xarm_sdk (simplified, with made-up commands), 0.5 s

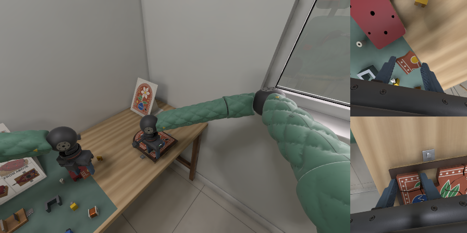R 660 17 791, 0 0 -100, 73 69 0, 50. L 569 318 844, 0 0 -100, -13 -99 0, 54. Base. Camera 148 -11 1429, 78 -14 -61, -17 -99 0
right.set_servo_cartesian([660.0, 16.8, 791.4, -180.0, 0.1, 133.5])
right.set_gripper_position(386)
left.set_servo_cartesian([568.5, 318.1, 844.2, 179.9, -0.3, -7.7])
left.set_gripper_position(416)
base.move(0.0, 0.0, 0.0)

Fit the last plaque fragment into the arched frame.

right.set_servo_cartesian([660.4, 17.0, 808.0, -179.9, 0.1, 133.5])
right.set_gripper_position(387)
left.set_servo_cartesian([568.8, 318.1, 844.0, 180.0, -0.3, -7.7])
left.set_gripper_position(341)
